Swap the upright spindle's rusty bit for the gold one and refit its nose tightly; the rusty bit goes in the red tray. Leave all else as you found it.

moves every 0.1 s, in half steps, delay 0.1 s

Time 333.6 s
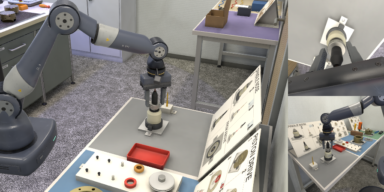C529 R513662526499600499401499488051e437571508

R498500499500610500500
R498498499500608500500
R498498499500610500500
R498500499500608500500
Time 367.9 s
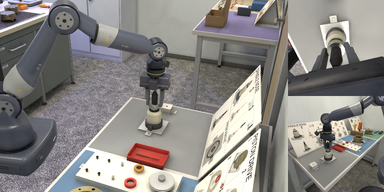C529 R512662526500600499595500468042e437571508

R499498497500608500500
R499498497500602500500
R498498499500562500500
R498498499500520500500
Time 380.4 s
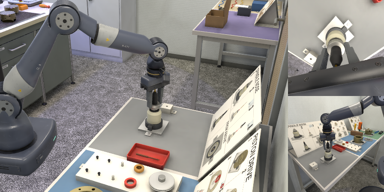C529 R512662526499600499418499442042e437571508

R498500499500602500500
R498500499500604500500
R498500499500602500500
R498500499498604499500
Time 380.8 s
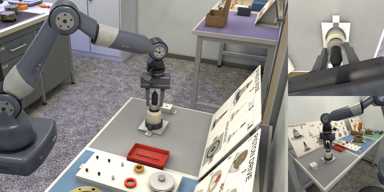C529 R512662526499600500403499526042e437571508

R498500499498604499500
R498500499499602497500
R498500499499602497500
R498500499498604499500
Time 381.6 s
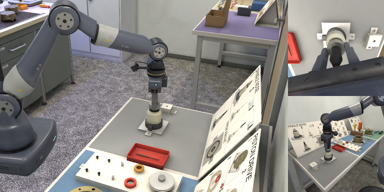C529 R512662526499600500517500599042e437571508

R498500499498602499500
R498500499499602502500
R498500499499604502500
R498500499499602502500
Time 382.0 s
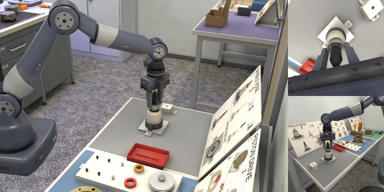C529 R512662526500600500587500550042e437571508

R498500499499602502500
R498500499499602502500
R498500499499604502500
R498500499499602502500
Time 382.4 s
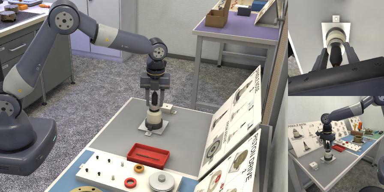C529 R512662526500600500599500484042e437571508

R498500499500596500500
R498500499500560500500
hold
hold
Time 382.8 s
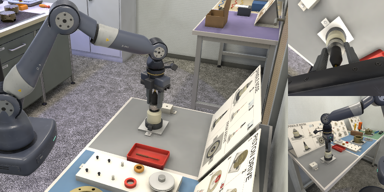C529 R512662526500600499575500434042e437571508

hold
R498500499500500500510
R498500499500500500509
hold
hold
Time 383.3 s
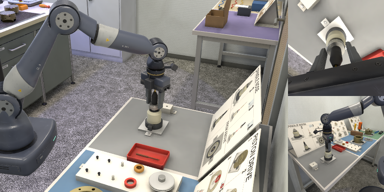C529 R512663526500600499575500434051e437571508

R498496499500476500500
R498496499500436500500
R498498499502408501500
R497498498502398501500
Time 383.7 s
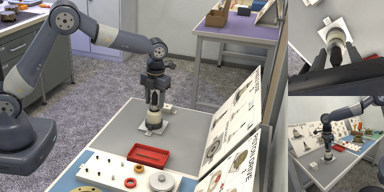C529 R512662526500600499588500452051e437571508

R498498496500396500500
R499498497500400500500
R498498499500398500500
R498498499502396501500
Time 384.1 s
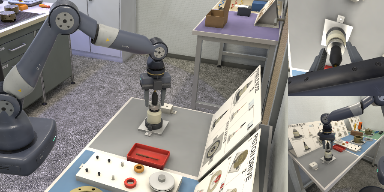C529 R513662526499600499596501528051e437571508

R498498499502398501500
R498500499500396500500
R497500498500398500500
R497498498500398500500
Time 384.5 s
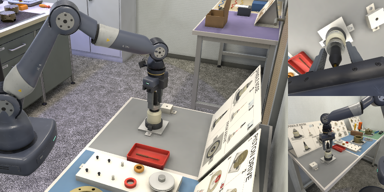C529 R513663526499600499539501592051e437571508

R498498499500398500500
R498498499502398501500
R498498499502398501500
R498498499500398500500
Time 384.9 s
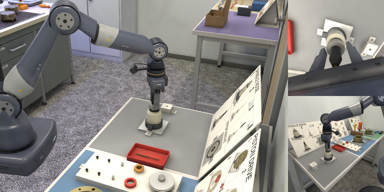C529 R512662526499600499471500596051e437571508

R498498499500400500500
R497498498500396500500
R498498496500396500500
R498498499501396498500
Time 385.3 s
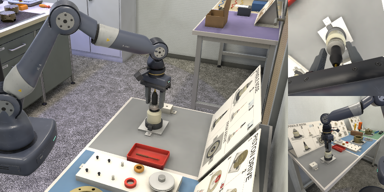C529 R512662526499600499408500539051e437571508

R498498499502398501500
R498498499500398500500
R499498497500398500500
R497498498500396500500
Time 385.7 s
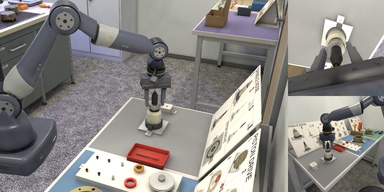C529 R513662526499600499404499472051e437571508

R498498499500396500500
R498498499500396500500
R498498499502420501500
R498498499502462501500
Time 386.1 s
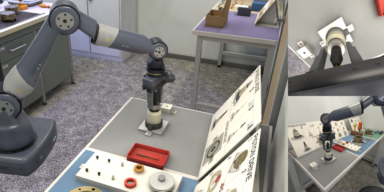C529 R513662526499600499452499412051e437571508

R498498499501492498500
hold
R497498498500502500480
hold
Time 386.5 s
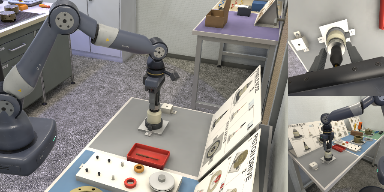C529 R512662526500600500468499405051e437571508

R499498497500500500500
hold
hold
hold
R498498499500524500500
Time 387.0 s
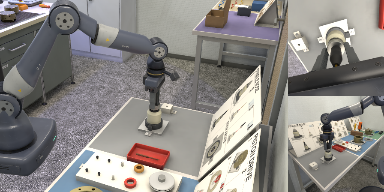C529 R512662526499600499467499405042e437571508

R498498499500566500500
R498498499500594500500
R498498499498600499500
R498498499498602499500
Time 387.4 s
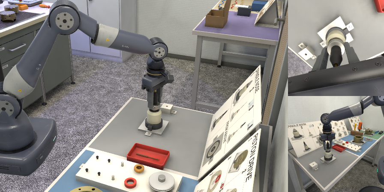C529 R512662526499600500431499428042e437571508

R498498499500602500500
R498498499500602500500
R498498499500604500500
R498498499500602500500
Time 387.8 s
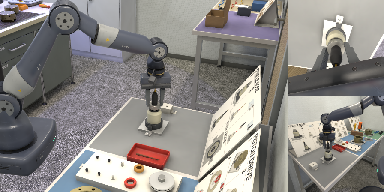C529 R512662526499600499400499497042e437571508

R498498499500602500500
R498498499500602500500
R498498499500604500500
R498498499498602499500
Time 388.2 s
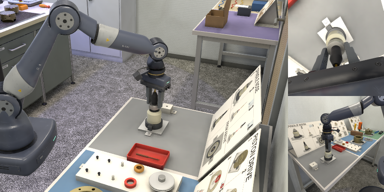C529 R512662526499600500427500569042e437571508

R498498499498602499500
R498498499498602499500
R498498499498602499500
R498498499498604499500
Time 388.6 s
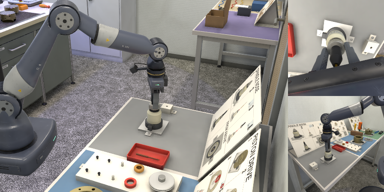C529 R512662526499600500506500600042e437571508

R498498499498604499500
R498498499500604500500
R498498499499602502500
R498498499499602502500
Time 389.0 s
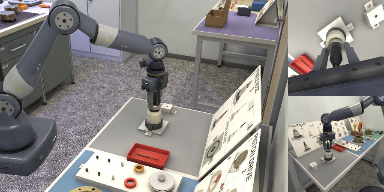C529 R512662526500600500569500572042e437571508

R498498499499602502500
R498498499499604502500
R498498499499604502500
R498498499500604500500
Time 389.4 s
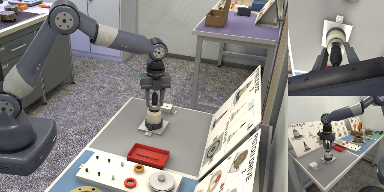C529 R512663526500600500600500503042e437571508

R498498499500600500500
R498498499500580500500
R498498499500538500500
hold
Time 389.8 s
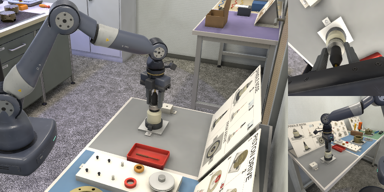C529 R512663526500600499575500434042e437571508

hold
R498498499500500500510
R498498499500500500509
hold
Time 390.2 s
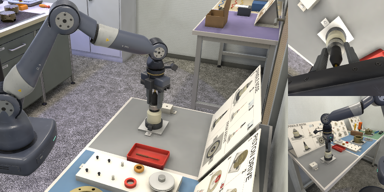C529 R512662526500600499574500433050e437571508

hold
R498500499500492500500
R498498499500456500500
R498498499500418500500
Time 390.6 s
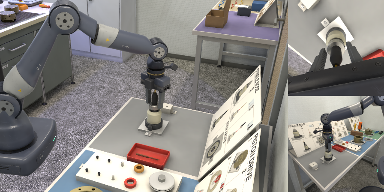C529 R513663526500600499579500439051e437571508

R497498498500400500500
R497498498502396501500
R499498497502398501500
R499498497500398500500
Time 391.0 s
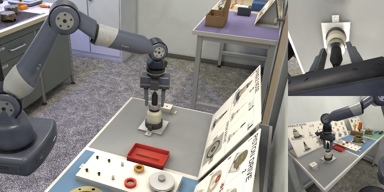C529 R512662526499600499600501499051e437571508

R498498499500396500500
R498498499500398500500
R498498499500398500500
R497498498502398501500
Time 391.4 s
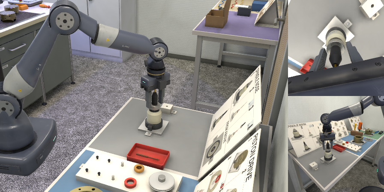C529 R513662526499600499571501570051e437571508

R497498498502396501500
R498498499500396500500
R498498499500398500500
R498498499500400500500
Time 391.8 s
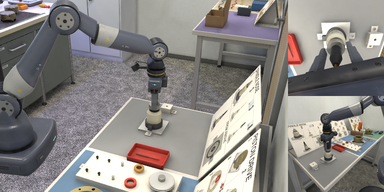C529 R513662526499600499490501600051e437571508

R498498499500400500500
R498498499500396500500
R497498498500398500500
R497500498500400500500
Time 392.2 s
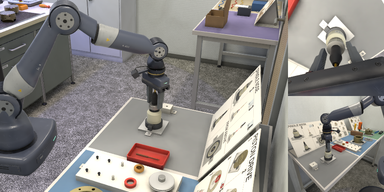C529 R513662526499600499429500571051e437571508

R498498499502398501500
R499498497502398501500
R499498497500396500500
R498498499500398500500
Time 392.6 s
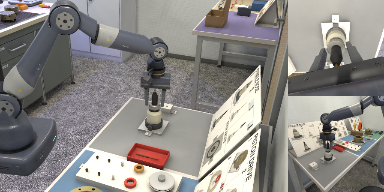C529 R513662526499600499400499500051e437571508

R498498499501398498500
R497498498501398498500
R497498498500398500500
R498498499500404500500
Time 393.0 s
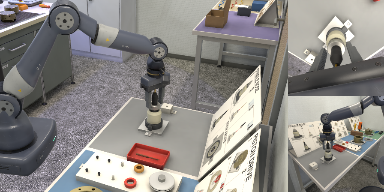C529 R512662526500600499429499430051e437571508

R498498499500442500500
R498498499500480500500
hold
R498498499500500500480
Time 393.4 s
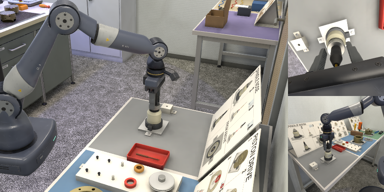C529 R513662526499600499468499405051e437571508

hold
hold
hold
R498500499501508498500
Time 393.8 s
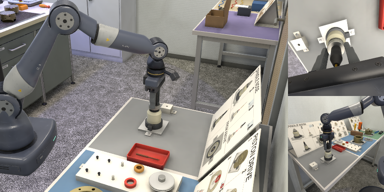C529 R513662526499600499468499405043e437571508

R498500499501544498500
R498500499500582500500
R498500499500598500500
R498500499500602500500
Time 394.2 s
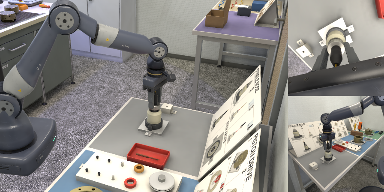C529 R513662526500600499439499420042e437571508

R498500499500600500500
R498500499500602500500
R498500499500604500500
R498500499500602500500
